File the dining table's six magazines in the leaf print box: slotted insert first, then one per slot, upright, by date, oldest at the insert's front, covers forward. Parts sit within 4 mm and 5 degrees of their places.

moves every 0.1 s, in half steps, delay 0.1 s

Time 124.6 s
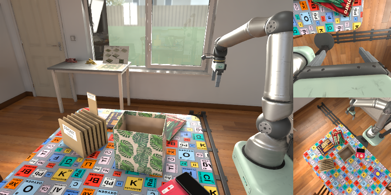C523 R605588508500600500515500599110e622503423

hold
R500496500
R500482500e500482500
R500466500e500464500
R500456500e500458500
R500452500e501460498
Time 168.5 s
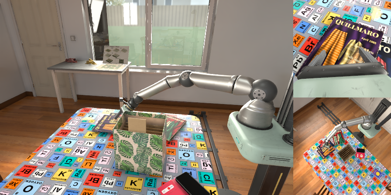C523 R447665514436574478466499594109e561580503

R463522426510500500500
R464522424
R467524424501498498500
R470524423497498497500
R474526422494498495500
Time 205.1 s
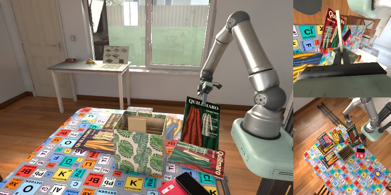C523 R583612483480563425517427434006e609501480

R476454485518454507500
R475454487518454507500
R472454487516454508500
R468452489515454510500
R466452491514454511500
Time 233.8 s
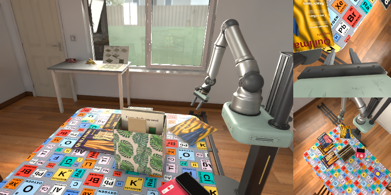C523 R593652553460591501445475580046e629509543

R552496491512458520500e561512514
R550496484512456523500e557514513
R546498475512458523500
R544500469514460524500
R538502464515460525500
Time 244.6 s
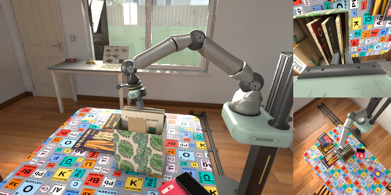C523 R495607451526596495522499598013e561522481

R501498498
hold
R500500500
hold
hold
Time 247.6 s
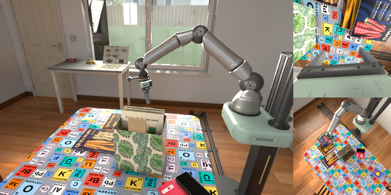C523 R502619508515599496485506599110e573518511

R506594572500486510500
R506592572500486510500e497550552
R506590575500484510500e500554554
R507586573500484510500e501556550
R506572562501488508500e503548541
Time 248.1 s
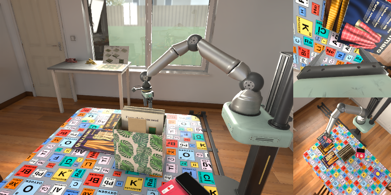C523 R503645529506600496470505595110e571532525

R505554548502490507500
R503528525
R501508508
hold
hold
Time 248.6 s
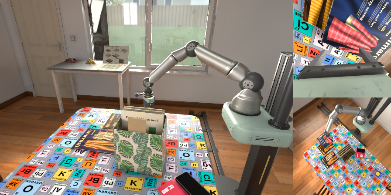C523 R504657540502600497462503592110e572540532

R500530500
R500558500
R502556501499500502500
R505538497499502502500
R518522484502512501500
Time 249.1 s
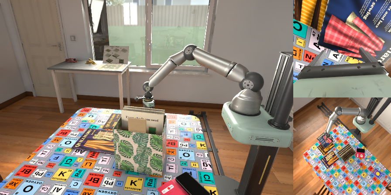C523 R505666540502600497462503592110e570546532

R532514467504522501500
R548514451506528499500
R558514444504534498500
R563512445500536497500
R563508448497534497500
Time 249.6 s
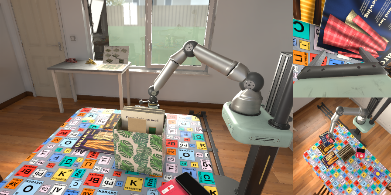C523 R513669531499600503483497598110e567537524

R565508449497534497500
R565508449500534497500
R566508451498536496500
R566508451494538498500
R569508453494538498500
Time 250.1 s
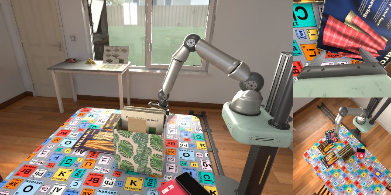C523 R530670518500600505515495599110e565528510

R570508452494538498500
R569508453493540499500
R571508457494540501500
R573508459496540499500
R573506459494542501500
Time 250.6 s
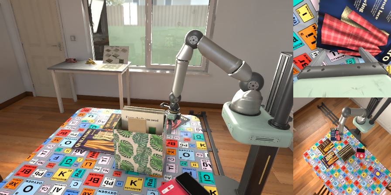C523 R548670506500600503549497587110e564522499

R570506464494542501500
R568506468497540500500
R559506476497534500500
R546506481496526502500
R526506490496514502500
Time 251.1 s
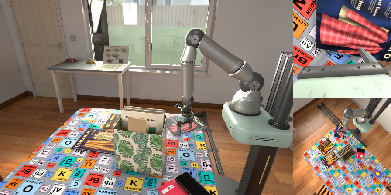C523 R565670497501600502576498564110e563521493

R509506495497506500500
hold
hold
R503476497
R502450501497498503500
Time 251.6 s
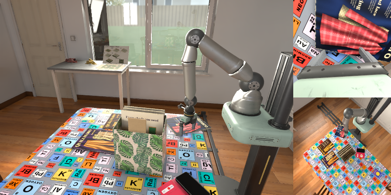C523 R568670496502600502580498560110e564521494

R496446527499486504500
R489460555499470504500
R488476575499458507500
R493486585501452511500
R499492590504452514500
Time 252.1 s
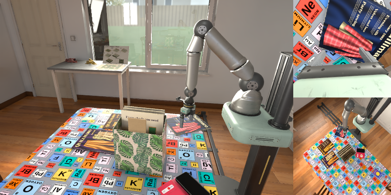C523 R567659507497600501566501575110e576510503

R508494589506452515500
R517496581506452515500
R522498575506452518485e552504566
R529500565505452519500e555506563
R537500556505454519461e563508562
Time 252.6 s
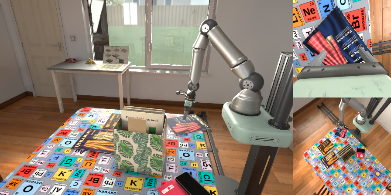C523 R570657530482598501523504597098e590510523

R543498545506454521500e564508557
R546498535505454522481e564508552
R551496523505454522500e560510544
R554496516507454523500
R556494507508456525500
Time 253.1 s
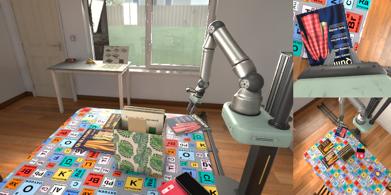C523 R582657542464593493478499597046e608512539

R558494501508456525500
R559492494510458526500
R557492490511458527500
R557492487516460528500
R555494486518462528500
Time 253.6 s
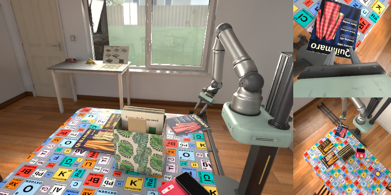C523 R598654541447583482442480579046e623516547

R551496482521462528500
R546500481521462528500
R543502479524464527500
R539506478527468527500
R532508477528468528500e571536517
